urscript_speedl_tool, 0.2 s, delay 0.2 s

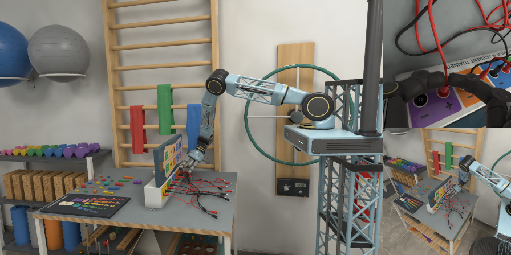R -57 538 1529, -52 79 -32, -8 -42 -91, 2, tips 0 -14 158, 30 124 157, 0 11 160, -30 125 157. Camera 1394, -1 15 99, 100 4 0

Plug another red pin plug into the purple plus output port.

speedl(in_tool([-0.017, 0.001, 0.003, 0.00, 0.00, 0.00]), a=5)
rq_move(255)
set_thumb([0.000, 0.005, -0.004])
set_index([0.000, -0.022, 0.017])
set_middle([0.000, -0.010, -0.008])
set_ring([0.000, -0.023, 0.015])
